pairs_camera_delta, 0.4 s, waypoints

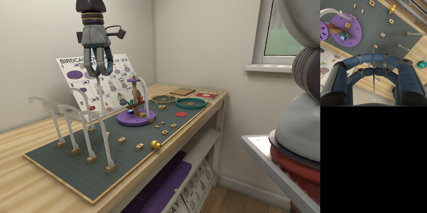R -183 -95 559, 6 94 32, -2 33 -95, 0, tips 19 -6 129, 18 5 128, -18 7 130, -18 -7 130. Base. Camera 1105, -2 -95 -33

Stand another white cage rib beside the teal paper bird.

position x=+15 y=-18 z=+30 rotation rx=+1.4 ry=+45.2 rz=+16.5 thumb thumb_x=+0 thumb_y=-3 thumb_z=+1 index index_x=+0 index_y=+2 index_z=+1 middle middle_x=+0 middle_y=-2 middle_z=-1 ring ring_x=+0 ring_y=+2 ring_z=-1 | base forward=+0 left=+0 turn_left=+0.0
